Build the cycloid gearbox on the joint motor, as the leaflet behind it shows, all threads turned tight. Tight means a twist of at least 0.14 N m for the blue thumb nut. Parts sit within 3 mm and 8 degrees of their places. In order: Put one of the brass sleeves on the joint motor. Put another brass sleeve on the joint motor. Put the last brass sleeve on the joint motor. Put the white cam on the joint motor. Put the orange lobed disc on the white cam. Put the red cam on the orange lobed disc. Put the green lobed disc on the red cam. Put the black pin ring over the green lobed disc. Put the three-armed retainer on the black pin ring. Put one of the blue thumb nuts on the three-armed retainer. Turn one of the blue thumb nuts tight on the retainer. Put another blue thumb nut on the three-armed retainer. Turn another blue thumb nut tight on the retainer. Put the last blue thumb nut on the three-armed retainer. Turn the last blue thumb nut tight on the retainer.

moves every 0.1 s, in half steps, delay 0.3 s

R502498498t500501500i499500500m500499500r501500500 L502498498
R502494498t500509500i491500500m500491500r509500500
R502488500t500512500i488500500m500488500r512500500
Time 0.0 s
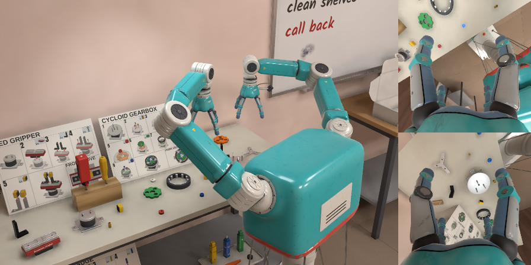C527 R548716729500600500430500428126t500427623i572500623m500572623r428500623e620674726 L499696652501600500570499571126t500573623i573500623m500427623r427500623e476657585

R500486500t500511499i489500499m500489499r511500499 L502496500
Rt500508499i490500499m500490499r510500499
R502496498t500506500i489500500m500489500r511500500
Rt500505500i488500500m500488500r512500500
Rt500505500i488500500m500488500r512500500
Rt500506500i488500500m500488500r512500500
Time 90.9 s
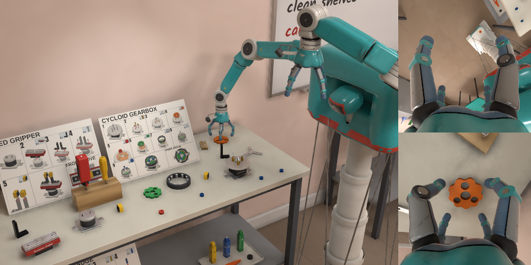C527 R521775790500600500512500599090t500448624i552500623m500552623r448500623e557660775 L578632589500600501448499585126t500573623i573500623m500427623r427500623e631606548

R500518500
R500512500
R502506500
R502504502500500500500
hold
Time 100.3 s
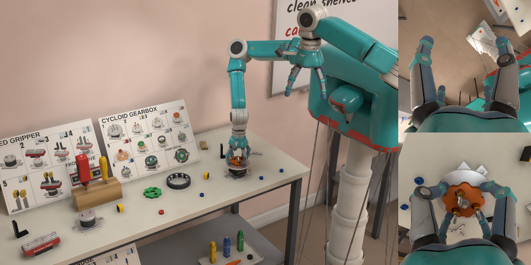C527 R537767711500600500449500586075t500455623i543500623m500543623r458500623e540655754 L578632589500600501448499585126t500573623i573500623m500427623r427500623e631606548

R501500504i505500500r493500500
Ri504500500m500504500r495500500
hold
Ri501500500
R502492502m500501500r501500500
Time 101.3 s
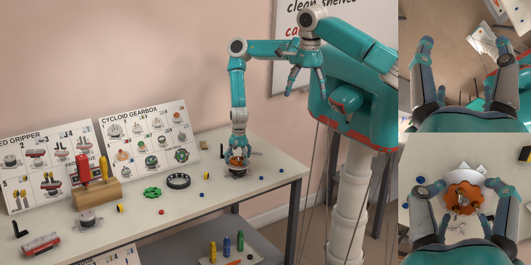C527 R537765712500600500449500586089t500450623i552500623m500553623r448500623e540653755 L578632589500600501448499585126t500573623i573500623m500427623r427500623e631606548

R502470500
hold
hold
hold
hold
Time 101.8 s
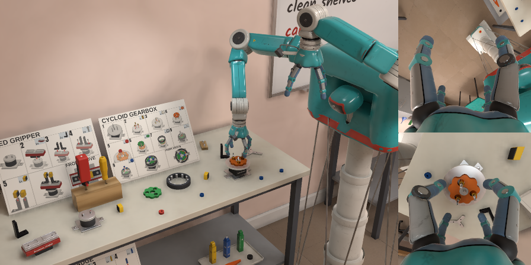C527 R537755712500600500449500586086t500450623i550500623m500550623r450500623e542646759 L578632589500600501448499585126t500573623i573500623m500427623r427500623e631605548

R493488489t500503500i496500500m500495500r505500500
R485478477t500510500i488500500m500487500r513500500
R477468462t500510500i488500500
R471464455t500510500i488500500m500488500r512500500
R472464457t500512500i488500500m500488500r512500500
R477468462t500512500i488500500m500488500r512500500e486486473
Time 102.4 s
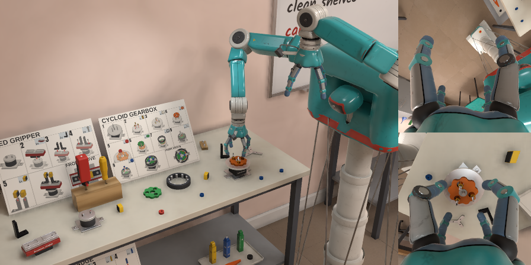C527 R535753709500600500449500586078t500454623i546500623m500545623r455500623e541645757 L578632589500600501448499585126t500573623i573500623m500427623r427500623e631606548

R484476473t500504499i495500499m500496499r504500499
R488482482t500514495i480500493m500481493r519500493
R494490491t500503499i496500499m500497499r503500499
Rt500513496i483500494m500483494r517500494
R502498500t500498502i505500503m500505503r495500503
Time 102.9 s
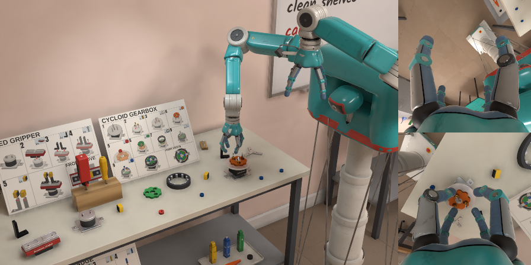C527 R528745699500600500449500586045t500470623i529500623m500529623r471500623e538642751 L578632589500600501448499585126t500573623i573500623m500427623r427500623e631606548

Rt500504499i493500498m500494498r507500498
Rt500494503i509500504m500509504r491500504 B501500500
Rt500496502 B507500500
B518500500
B531500499
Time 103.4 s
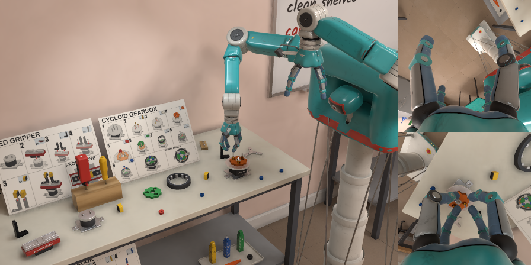C527 R528744697500600500449500586026t500479621i519500620m500518620r482500620e537642751 L578632589500600501448499585126t500573623i573500623m500427623r427500623e631606548

B543500499
B552500498
B558500498
B562500497
B562500497
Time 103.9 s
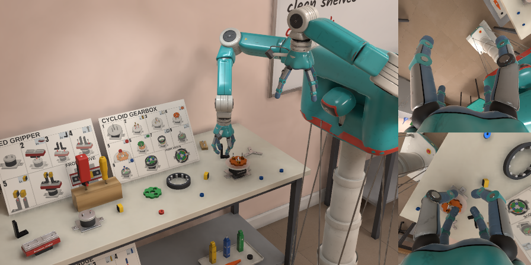C527 R517744691500600500449500586037t500475623i525500623m500525623r475500623e527642744 L567632583500600501448499585126t500573623i573500623m500427623r427500623e620606541

B559499497
B554499498
B545499501
B534499503
B522499503
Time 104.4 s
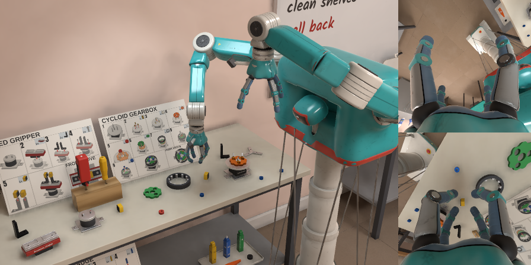C527 R490744675500600500450500586037t500474623i525500623m500525623r475500623e500642728 L538633566500600501449499586126t500573623i573500623m500427623r427500623e592606525

hold
hold
hold
hold
hold
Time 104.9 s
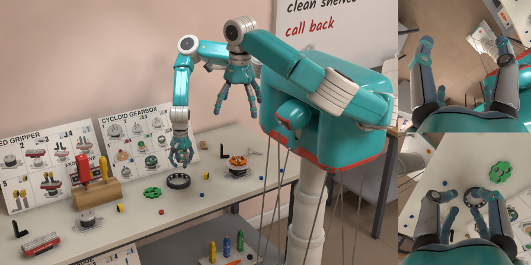C527 R476744667500600500450500587037t500474623i525500623m500525623r475500623e487642721 L525633558501600501449499586126t500573623i573500623m500427623r427500623e579606517

hold
hold
hold
R493506489
R482520473
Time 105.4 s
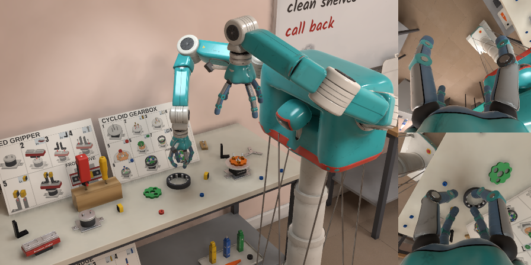C527 R476744667500600500450500586037t500474623i525500623m500525623r475500623e487642720 L525632558500600501449499586126t500573623i573500623m500427623r427500623e579606517

R471534455
R462544443
R456552434
R453554429
R456552434
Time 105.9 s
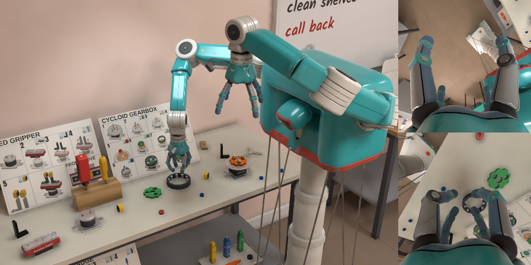C527 R473749662500600500450500586037t500474623i525500623m500525623r475500623e484646714 L526632558500600501449499586126t500573623i573500623m500427623r427500623e579606517

R460546439
R469538452
R474530459
R481520469
R487514480
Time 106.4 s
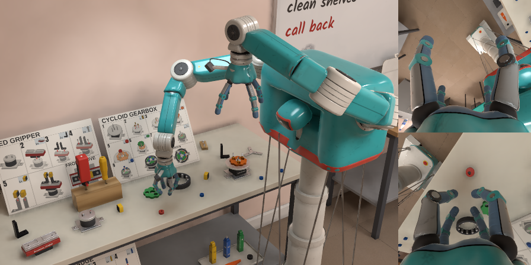C527 R461763644500600500450500586037t500474623i525500623m500525623r475500623e481661694 L526632558500600501449499586126t500573623i573500623m500427623r427500623e579606517

R494506491
R500500498500498500500
hold
hold
hold
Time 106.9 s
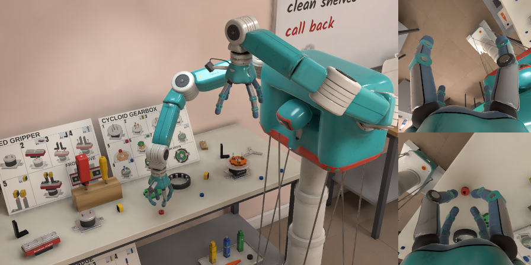C527 R456769636500600500450500586037t500474623i525500623m500525623r475500623e482668685 L526632558500600501449499586126t500573623i573500623m500427623r427500623e579606517

hold
hold
R500496500
R498496500
hold
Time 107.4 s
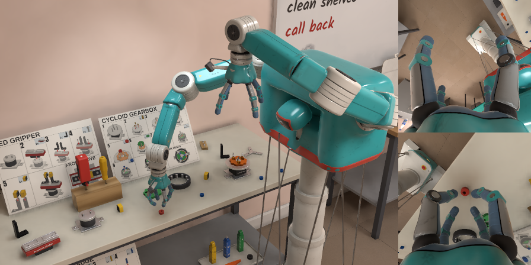C527 R456769636500600500449500586037t500474623i525500623m500525623r475500623e482668685 L526632558500600501449499586126t500573623i573500623m500427623r427500623e579606517

hold
hold
R502510502500504502500
R503524503500506502500
R503534505500508500500
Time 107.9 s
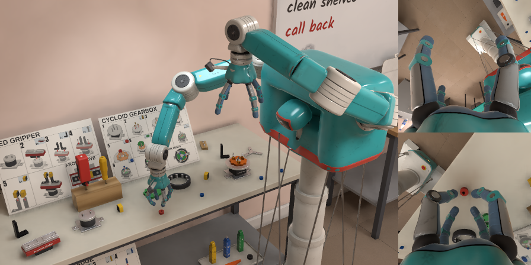C527 R456769636500600500449500586037t500474623i525500623m500525623r475500623e482668685 L526632558500600501449499586126t500573623i573500623m500427623r427500623e579606517

R501538506500510500500
R500536502500510500500
R500530502500508500500
R502522500498504500500
R502516502
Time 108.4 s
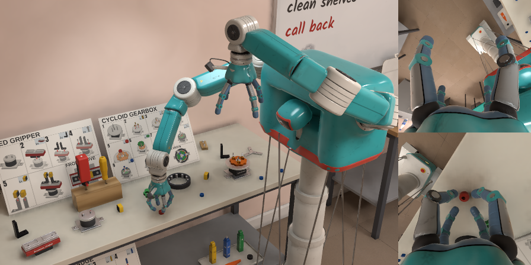C527 R456777637500600500455500589037t500474623i525500623m500525623r475500623e484674683 L526632559500600501449499586126t500573623i573500623m500427623r427500623e579606517

R500506502
hold
hold
Rt500505500i496500500m500497500r504500500
Rm500490500r510500500
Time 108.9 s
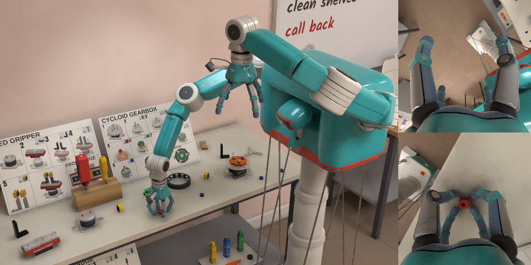C527 R456782637500600499457500590037t500474623i525500623m500525623r475500623e486678681 L526632559500600501449499586126t500573623i573500623m500427623r427500623e579606517

Rt500505500i495500500
Rt500505500i495500500m500495500r505500500
Rt500505500i495500500m500496500r504500500
Ri495500500m500498500
Rt500506497i491500496m500491496r510500496
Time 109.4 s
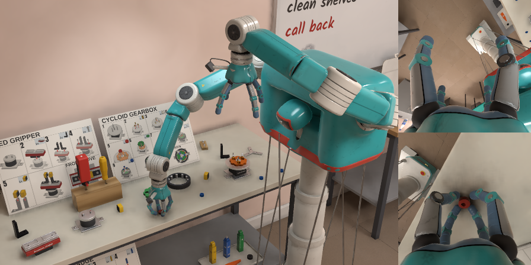C527 R456782637500600500457500590025t500480623i521500623m500518623r482500623e486678681 L526632559500600501449499586126t500573623i573500623m500427623r427500623e579606517

Rt500515492i480500489m500479488r521500488
R503500503t500513493i482500490m500481490r519500490
R503486503t500513493i482500490m500482490r519500489
R503470505t500514493i482500490m500482490r520500489
R505450511r519500489
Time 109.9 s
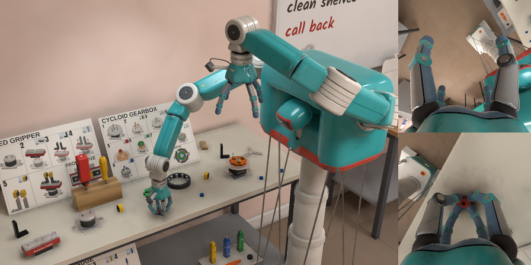C527 R456782637500600499457501590016t500484622i516500622m500514622r486500622e486678681 L526632558500600501449499586126t500573623i573500623m500427623r427500623e579606517

R513440520t500514492
R520444534500502500500e481442543
R526456543t500514493i483500491m500484491r518500490e488448546
R525464539e496462546
R520468532
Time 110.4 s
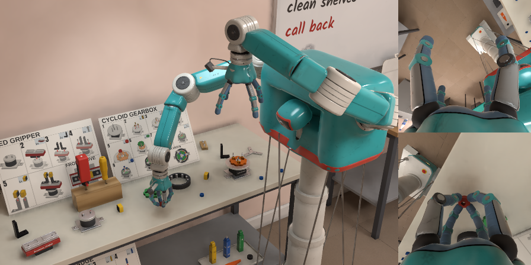C527 R457773639500600500457500590016t500484623i515500622m500513622r486500622e483670687 L526632558500600501449499586126t500573623i573500623m500427623r427500623e579606517

R516476525
R512484518
R507492511t500513493i484499491r517499490
hold
Ri484499492m500485492r517499491
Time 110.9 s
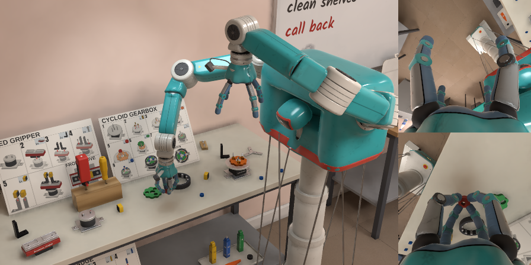C527 R463764649500600499458500591016t500484623i515500622m500513622r486500622e481660698 L526632559500600501449499586126t500573623i573500623m500427623r427500623e579605517

Ri484499492r517499491
R502496500i484499492r517499491
Ri484498492r517498491 B494500501
Ri485498492r517498491 B482500501
Ri485498492r517498491 B470500500
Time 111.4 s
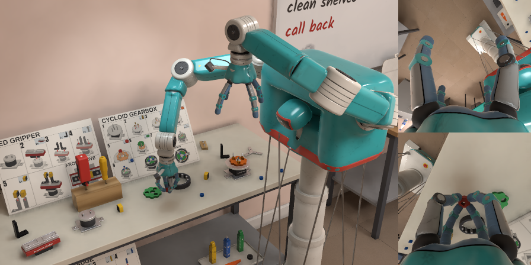C527 R463764650500600500458500591016t500484623i515500622m500513622r486500622e481659699 L526632559500600501449499586126t500573623i573500623m500427623r427500623e579605517

Ri485498492m500486492r516498491 B459501496
Rt500512493i485498492m500486493r516498491 B449502496
Ri485498492r516498491 B442502497
Ri485498493r516498491 B438502498
Rt500513493i484498491m500484491r518498490 B436502500
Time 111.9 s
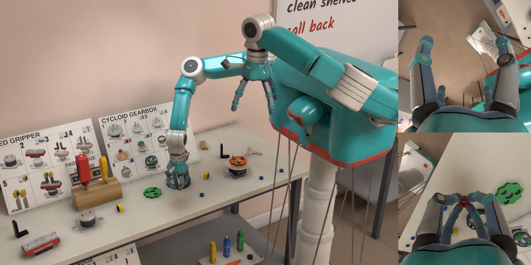C527 R476764656500600500457500590016t500484623i515500622m500513622r486500622e490659704 L539632566500600501448499585126t500573623i573500623m500427623r427500623e591605523

Rt500514492i482498490m500482490r519498488 B437502501
Ri482498489r520498488 B440502502
Rt500515492i482497490r520498488 B447502503
Ri482497489r520497488 B456502504
Ri481497490m500482489r520497488 B467501505
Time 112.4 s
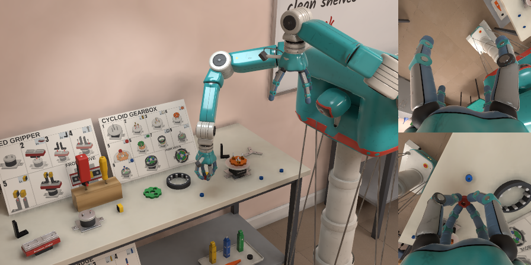C527 R501764672500600500457500590016t500484622i515500622m500513622r486500622e518659721 L565632581500600501448499585126t500573623i573500623m500427623r427500623e619605541

Ri482497490r520497488 B479501505
Ri482497490r520497488
Ri482497490r520497488
Ri482497490r520497488
Ri482497490r520497488
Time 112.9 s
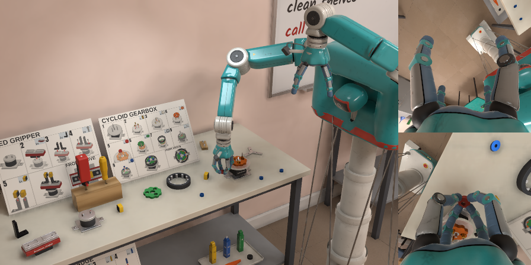C527 R519763683500600499457500590015t500484622i515500622m500513622r486500622e536659732 L584632593500600501448499585126t500573623i573500623m500427623r427500623e636605551

Ri482497490r520497488
R503496503i482497490r520497488
Ri482496490r520497488
Ri482496490m500482490r520496488
Ri482496490r520496488
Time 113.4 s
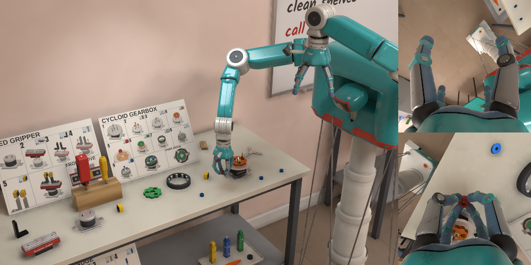C527 R519763682500600499456500590015t500484622i515500622m500513622r486500622e536659731 L584632592500600501447499585126t500573623i573500623m500427623r427500623e638605552

Ri482496490r520496488
R502492502i482496490r520496488 B500500500
R503478503500498500500i482496490r520496488
R507462511500496500500i482496490r520496488
R519452529500494500500i482496490m500483490r520496488
